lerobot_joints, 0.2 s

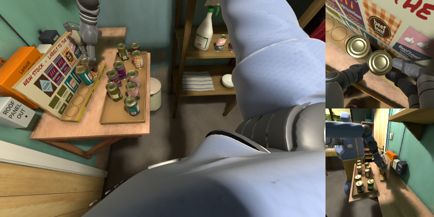R joints 105 28 -96 102 -63 19 169, 758 72 106, 0 42 -91, 100 3 2, 40, tips 0 -34 176, 15 34 178, -15 23 178. Torso joints 548. Base. Camera 119 -34 500, 49 -23 -84, -42 -91 0
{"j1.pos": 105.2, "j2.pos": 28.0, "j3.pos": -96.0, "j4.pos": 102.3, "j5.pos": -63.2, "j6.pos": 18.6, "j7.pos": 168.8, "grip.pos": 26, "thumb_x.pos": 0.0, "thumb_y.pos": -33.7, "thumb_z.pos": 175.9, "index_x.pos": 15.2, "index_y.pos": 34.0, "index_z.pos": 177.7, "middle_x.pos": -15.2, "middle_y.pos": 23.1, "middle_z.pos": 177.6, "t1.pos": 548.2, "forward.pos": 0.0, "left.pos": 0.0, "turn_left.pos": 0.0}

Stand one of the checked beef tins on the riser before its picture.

{"j1.pos": 105.0, "j2.pos": 28.0, "j3.pos": -96.1, "j4.pos": 102.3, "j5.pos": -63.1, "j6.pos": 18.5, "j7.pos": 168.9, "grip.pos": 25, "thumb_x.pos": 0.0, "thumb_y.pos": -34.7, "thumb_z.pos": 176.0, "index_x.pos": 15.2, "index_y.pos": 35.0, "index_z.pos": 177.7, "middle_x.pos": -15.2, "middle_y.pos": 24.1, "middle_z.pos": 177.7, "t1.pos": 547.9, "forward.pos": 0.0, "left.pos": 0.1, "turn_left.pos": 0.0}
